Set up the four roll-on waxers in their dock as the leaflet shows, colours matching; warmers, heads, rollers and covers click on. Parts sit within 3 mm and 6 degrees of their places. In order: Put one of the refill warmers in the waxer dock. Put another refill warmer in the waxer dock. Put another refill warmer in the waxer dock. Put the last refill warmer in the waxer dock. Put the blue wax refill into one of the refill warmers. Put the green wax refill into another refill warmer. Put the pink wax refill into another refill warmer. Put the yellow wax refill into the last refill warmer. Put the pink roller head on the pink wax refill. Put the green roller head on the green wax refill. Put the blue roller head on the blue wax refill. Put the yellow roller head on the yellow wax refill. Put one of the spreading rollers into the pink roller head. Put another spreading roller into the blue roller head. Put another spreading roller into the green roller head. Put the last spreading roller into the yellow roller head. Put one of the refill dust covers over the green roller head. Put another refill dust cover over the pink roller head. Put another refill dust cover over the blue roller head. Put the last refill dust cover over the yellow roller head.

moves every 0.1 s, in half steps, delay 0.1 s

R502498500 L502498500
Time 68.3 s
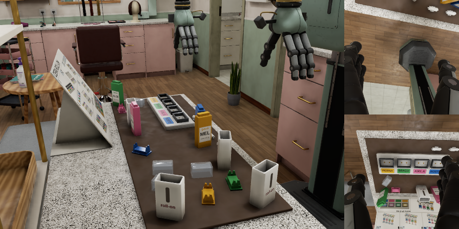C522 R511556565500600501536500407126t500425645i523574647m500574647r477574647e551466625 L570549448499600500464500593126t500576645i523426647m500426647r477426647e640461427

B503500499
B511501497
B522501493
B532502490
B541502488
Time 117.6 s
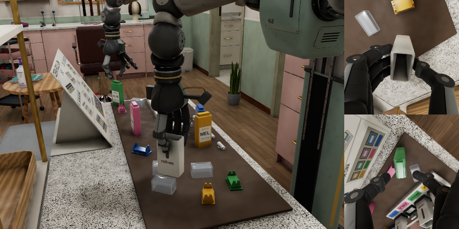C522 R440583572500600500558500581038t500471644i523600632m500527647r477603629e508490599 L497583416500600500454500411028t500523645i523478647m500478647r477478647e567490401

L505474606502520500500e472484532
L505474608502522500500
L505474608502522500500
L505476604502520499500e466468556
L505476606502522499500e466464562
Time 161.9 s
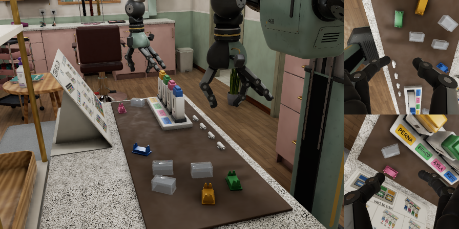C522 R465577564502600499581497441058t500461645i523602629m500537647r477603629e515483614 L531566430500600500400500492038t500529645i523398630m500473647r477400632e591471394

R468532486501534502500
R468540486500534502500
R469546484500532502500
R471548485500532502500
R473548485501532502500e479532458
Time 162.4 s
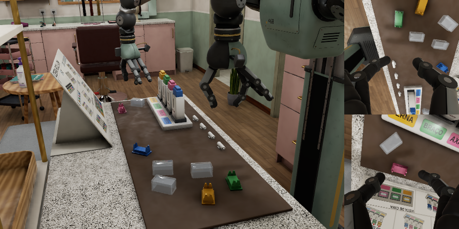C522 R456589559501600499558499419058t500461645i523602629m500537647r477603629e509492605 L531566430500600500400500492038t500529645i523398630m500473647r477400632e591471394

R470550487501532502500e480534454
R470550487500530500500
R474544488500528500500
R478538488500526502500
R483530492500520502500
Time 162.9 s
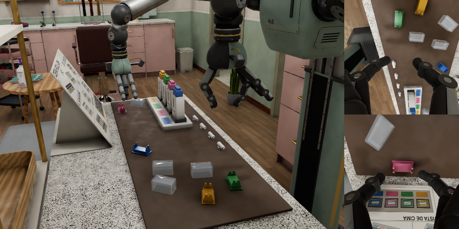C522 R448600556501600500536500407058t500461645i523602629m500537647r477603629e505499596 L531566430500600500400500492038t500529645i523398630m500473647r477400632e591471394

R489520495500512502500
R495510497500506502500
hold
hold
R504498501500500500500
hold
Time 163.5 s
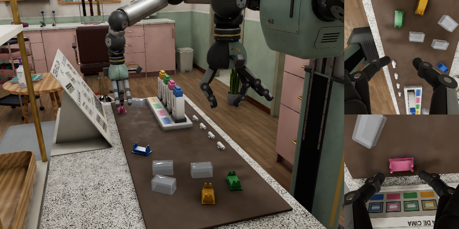C522 R446605555500600500528500404058t500461645i523602629m500537647r477603629e504504592 L531566430500600500400500492038t500529645i523398630m500473647r477400632e592471394

R504504499
R506510499502500500500
R506518499
R504522499
R504522501
R502520500t500502500m500498500
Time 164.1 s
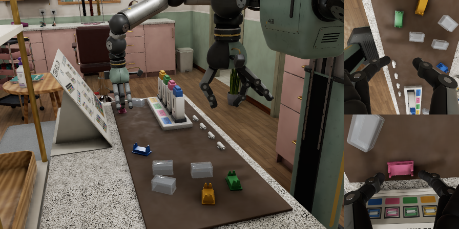C522 R447609554500600501528501404058t500461645i523602629m500537647r477603629e504507591 L531566430500600500400500492038t500529645i523398630m500473647r477400632e591471394

R502516500t500505500m500495500
R502508500t500509500m500491500
Rt500511500m500489500
R503498503t500505500m500496500
Rt500509498i500498502m500487497r500498502
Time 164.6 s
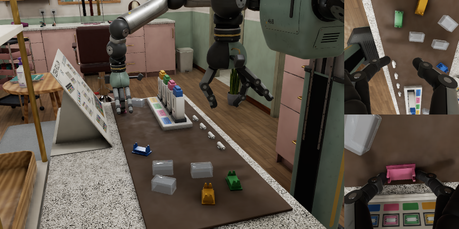C522 R446612554500600501528501404045t500468645i523602629m500530647r477603629e504508590 L531566430500600500400500492038t500529645i523398630m500473647r477400632e591471394

Rt500519494i500494505m500469488r500495505
Rt500530488m500456478r500494505
Ri500494505m500457478r500494505
R504494501t500531488i500494505m500456478r500494505
R511476497i500493505r500494505
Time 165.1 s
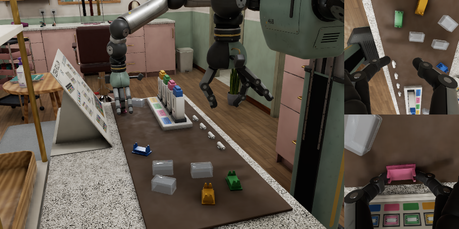C522 R447612554500600501528501404040t500470644i523596635m500528646r477596634e504508591 L531566430500600500400500492038t500529645i523398630m500473647r477400632e591471394

R522454493i500493505r500493505
R545436486
R564426481i500495503e513450540
R574424477498502500500r500497502e514452536
R576424475e515454530
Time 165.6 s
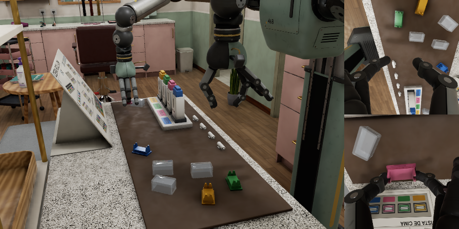C522 R457597551499600500528500404040t500470644i523587641m500528646r477589640e507497601 L531566430500600500400500492038t500529645i523398630m500473647r477400632e591471394

R576426475500502498500i500497502r500497502e516450520
R576428475500502498500i500497502r500499500e516446510
R574430475e519438505
R576432475i500500499r500499500e520440501
R570444476500502498500i500501499r500496502e515458499
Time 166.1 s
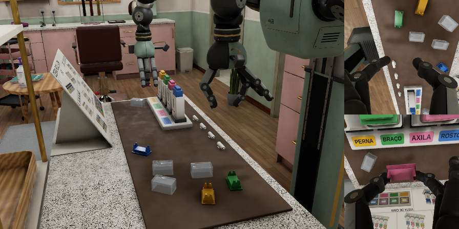C522 R477578544499600500526500403040t500470644i523583643m500528646r477586641e512481606 L531566430500600500400500492038t500529645i523398630m500473647r477400632e591471394

R563464478i500500499r500495503e511468497
R567488479499502498500i500497502r500495502e510472492
R572504476e504484491
R561508480i500496502r500498501
R542508488i500499500r500498501
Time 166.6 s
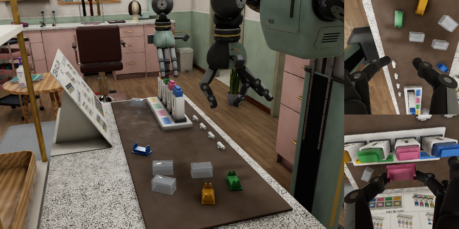C522 R494572539500600500524500403040t500470644i523582644m500528646r477580644e515475606 L531566430500600500400500492038t500529645i523398630m500473647r477400632e591471394

R522504495
Ri500499500
hold
hold
hold
hold
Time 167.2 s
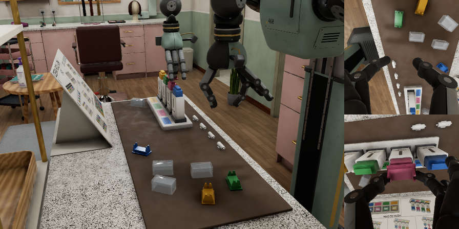C522 R500573537500600500524500403040t500470644i523579645m500528646r477578645e514476605 L531566430500600500400500492038t500529645i523398630m500473647r477400632e591471394

hold
R501500502
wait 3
R501506502500502498500
R500512502
R500514502
R500512500
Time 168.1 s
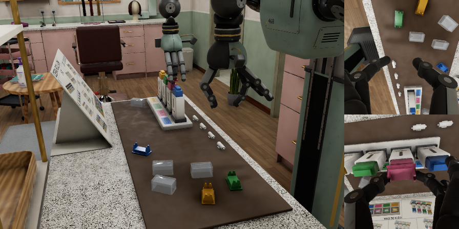C522 R499576537501600500524500403040t500470644i523579645m500528646r477578645e514477605 L531566430500600500400500492038t500529645i523398630m500473647r477400632e591471394

R502510500
R503512503
R503516503
R501522502
R501526502
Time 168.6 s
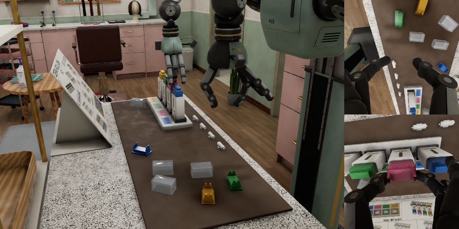C522 R499578537501600500524500403040t500471644i523579645m500528646r477578645e513478604 L531566430500600500400500492038t500529645i523398630m500473647r477400632e591471394

R501528502
hold
hold
R503512503
R503502503
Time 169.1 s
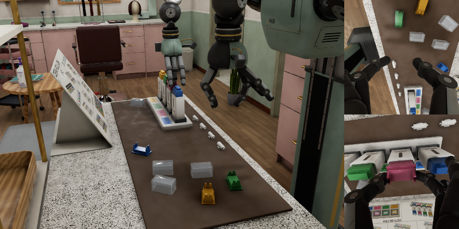C522 R499579537501600500524500403040t500470644i523579645m500528645r477578645e513479604 L531566430500600500400500492038t500529645i523398630m500473647r477400632e591471394

R501502502
hold
R503502503
hold
Rt500523492i500499500m500465486
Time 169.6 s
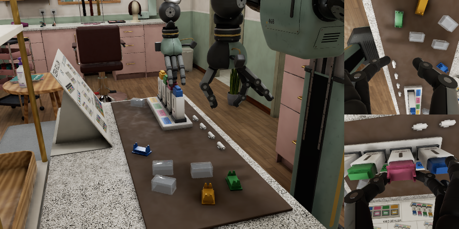C522 R499578537501600500524500403040t500470644i523579645m500528646r477578645e513479604 L531566430500600500400500492038t500529645i523398630m500473647r477400632e591471394

R501502502t500508498m500487497
R501500502t500499500i500501500m500499500
Ri500501500m500501500
Rt500499500
R503498503
R504494501t500497500m500501500
R502482500t500493500i500508496m500506500r500508496
R502470500t500491500i500514492m500508500r500514492e508480500
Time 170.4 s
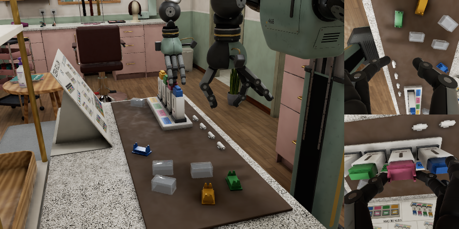C522 R499578537501600500524500403047t500467644i523579645m500531646r477578645e513479605 L531566430500600500400500492038t500529645i523398630m500473647r477400632e591471394

R501460502t500494500i500515491m500506500r500519488
R502456500i500513491m500502500r500513491
R502462500t500500501i500511492r500511492
R501474502i500508494r500507495
R501486502i500505496
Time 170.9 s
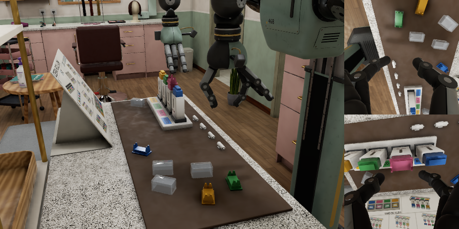C522 R499568537501600500524500403059t500461645i523599632m500537646r477600632e516473606 L531566430500600500400500492038t500529645i523398630m500473647r477400632e591471394

hold
Rr500501499
Rr500502498
B500499500
B500492500
B501479500
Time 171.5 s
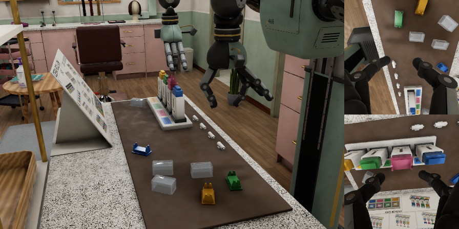C522 R499567538501600500524500403058t500461645i523602630m500537646r477601631e516473607 L531566431500600501400500492038t500529645i523398630m500473647r477400632e591471395

B502464500
B502452500
B502444500
B502441500
B502443500
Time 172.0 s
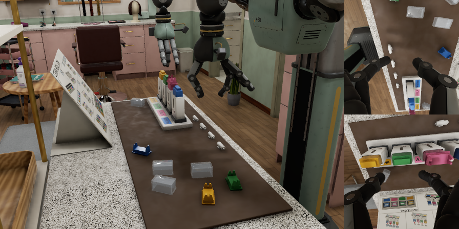C522 R492567560501600500523499403058t500461645i523602630m500537646r477601631e510473626 L524565454500600500400500492038t500529645i523398630m500473647r477400632e585471414

B502449500
B502460500
B501472500
B501486500
hold
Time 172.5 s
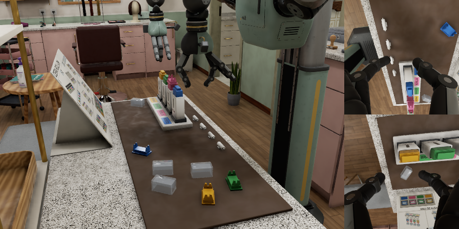C522 R485567582501600499524499403058t500461645i523602630m500537646r477601631e503473649 L517565475500600500400500492038t500529645i523398630m500473647r477400632e578471437

hold
hold
hold
hold
hold
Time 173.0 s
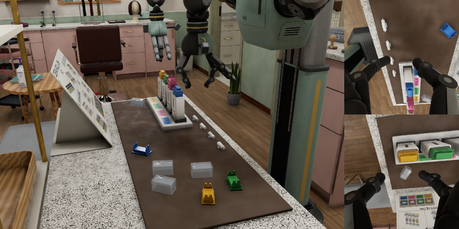C522 R485567581501600500524500403058t500461645i523602630m500537646r477601631e502473650 L517566474500600500400500492038t500529645i523398630m500473647r477400632e578471438

R502498500
hold
hold
R488498514500508500500t500501500r500502498 L509512480
R473498528500516500500t500505500m500496501 L517528457
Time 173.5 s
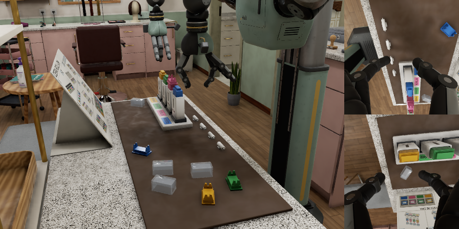C522 R484567582501600500522500402058t500461645i523602630m500537646r477601631e502473650 L518567473500600500400500492038t500529645i523398630m500473647r477400632e578472437

R457496541500524500500 L525544432
R447496547500530502500t500505499m500495500 L526552418
R442496552500534502500t500501500m500498500 L530556411e546558464
R440496553502534500500t500507499i500499501m500490498r500501499e505504514 L530556409e547558466
R440496553502534500500t500501500i500500499m500499500r500502498e507490504 L530558411e543560474
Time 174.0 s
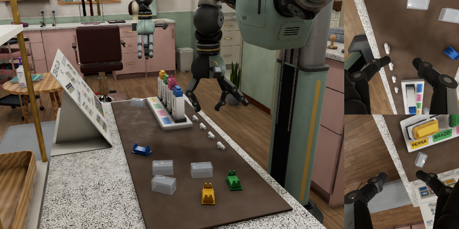C522 R471566592501600499497499400049t500466645i523602630m500533647r477600631e503475656 L524579453500600501400500492038t500529645i523398630m500473647r477400632e588483430

R440496553501534502500t500504499m500495499e508488502 L530558409e543562475
R445496548500530502500t500499500i500502498m500502501r500504496e501498502 L530556411e539560483
R455496542500526500500i500502498 L530554413498500501500e534548488
R467498535502522500500 L529554416e527540492
R478498523501514502500i500504496r500503498 L524546426e515536496
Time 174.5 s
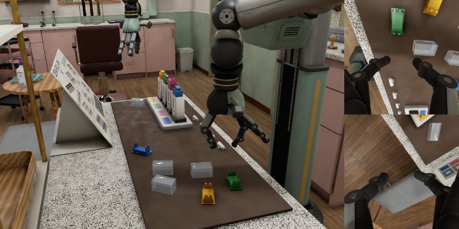C522 R456566605501600500469500405044t500468645i523599632m500530647r477600632e505474658 L532596428500600501400500492038t500529645i523398630m500473647r477400632e600499424

R489498512500506502500i500504496 L518536443e514528495
Rr500503497 L513522464
L508510483
Rr500501499 L503502497
hold
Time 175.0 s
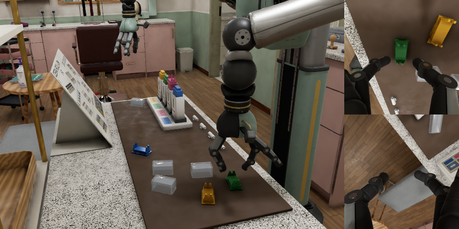C522 R454565607500600500465500406044t500468645i523599632m500530647r477603629e505475658 L536603417500600500400500492038t500529645i523398630m500473647r477400632e604505423

hold
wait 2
L503504503
L505514503500502500500
L505524503
L503530503e490516500
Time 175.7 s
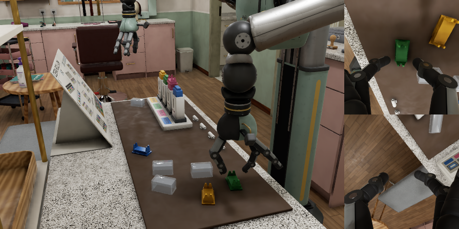C522 R454565607500600500465500406045t500468645i523599632m500530647r477603629e505475658 L537606417500600500400500493038t500529645i523398630m500473647r477400632e604506423

L503530503
L501528502t500497500m500502500r500497497
L500518502t500494500m500506500
L501510502t500491500m500509500
Lt500489500m500511500
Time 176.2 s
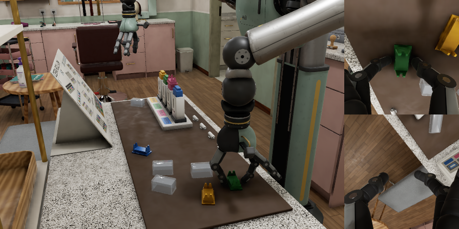C522 R454565607500600500465500406045t500468645i523599632m500530647r477603629e505475658 L537613417500600500400500493032t500525645i523398630m500476647r477401632e602508423

L501500502t500497500m500505500
Lt500493498i500501501m500509497r500497498
Li500503503r500498499
Lt500492498i500504504m500510497r500499499
Lt500492497i500504504m500509497r500501501
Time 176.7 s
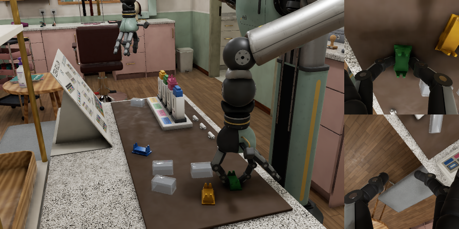C522 R454565607500600500465500406045t500468645i523599632m500530647r477603629e505475658 L536613417500600500400500493020t500520645i523399631m500482646r477399631e602508423

L503496503t500491497i500502502m500511496r500501501
L500476508t500490497m500512496r500501500
L495454519t500490497m500514495r500501501
L487442546500498500500
L480442573t500489496i500501501m500516494r500504503
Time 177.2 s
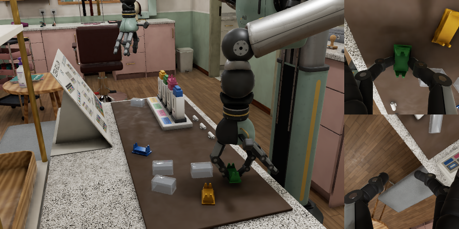C522 R454565607500600500465500406045t500468645i523599632m500530647r477603629e505475658 L535605422500600500400500492019t500519645i523402633m500482647r477402633e603507423

L474450588500498500500t500488496m500518493r500502501
L473458594500496500500
L474462597t500487495i500501501m500520492r500503502e451472509
L474462597500496498500t500486495i500502501m500521491r500505503e439468512
L472458598e437472513
